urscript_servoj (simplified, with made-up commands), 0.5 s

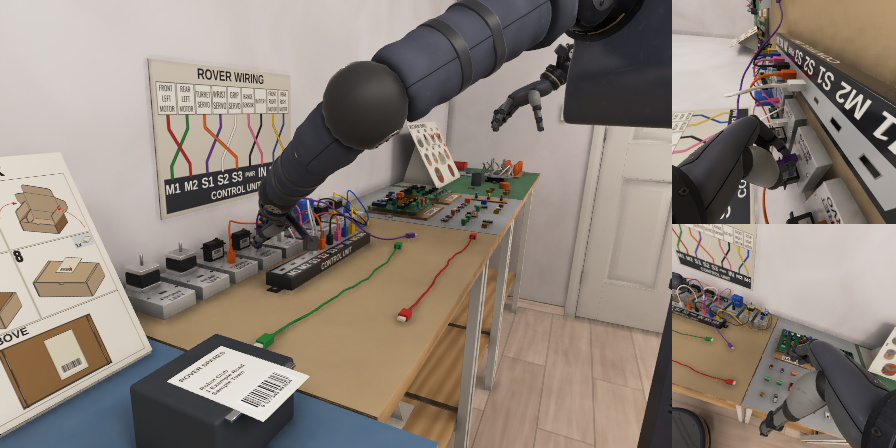R joints 87 82 -92 117 99 -46 13, 466 -276 289, -13 31 -94, 92 39 0, 96, tips 15 -12 123, 21 106 124, 4 106 125, -13 107 122, -28 104 102. L joints 10 62 -37 83 125 -9 -125, 557 443 53, 67 31 -67, -46 89 -6, 2, tips 16 -34 124, 16 -56 125, 7 -45 63, -10 -42 56, -22 -42 51. Torso joints 812. Base. Camera -299 826 335, 80 -54 -25, -55 -83 2
right: servoj([1.5221, 1.4346, -1.6010, 2.0354, 1.7353, -0.8033, 0.2281])
right: rq_move(0)
right: set_thumb([0.015, -0.012, 0.123])
right: set_index([0.021, 0.106, 0.124])
right: set_middle([0.004, 0.106, 0.125])
right: set_ring([-0.013, 0.107, 0.122])
right: set_little([-0.028, 0.104, 0.102])
left: servoj([0.1683, 1.0903, -0.6376, 1.4412, 2.1884, -0.1601, -2.1834])
left: rq_move(249)
left: set_thumb([0.016, -0.034, 0.124])
left: set_index([0.016, -0.056, 0.125])
left: set_middle([0.007, -0.045, 0.063])
left: set_ring([-0.010, -0.042, 0.056])
left: set_little([-0.022, -0.042, 0.051])
set_torso([0.812])
set_base([0.000, 0.000, 0.0000])

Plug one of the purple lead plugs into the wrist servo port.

right: servoj([1.5227, 1.4327, -1.6008, 2.0352, 1.7336, -0.8040, 0.2307])
left: servoj([0.1637, 1.0821, -0.6323, 1.4327, 2.1876, -0.1565, -2.1864])
left: rq_move(255)
left: set_thumb([0.020, -0.064, 0.110])
left: set_index([0.022, -0.027, 0.109])
left: set_middle([0.006, -0.044, 0.064])
left: set_ring([-0.011, -0.043, 0.056])
left: set_little([-0.021, -0.042, 0.051])
set_base([0.000, 0.000, 0.0002])
